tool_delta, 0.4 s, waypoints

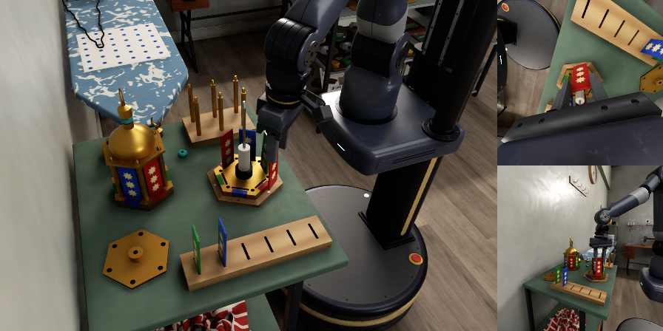R 58 530 613, -5 100 3, -47 0 -88, 37. Base. Camera 683, 0 68 73, 100 0 0

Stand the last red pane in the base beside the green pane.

R467485521501499523463 B500500500
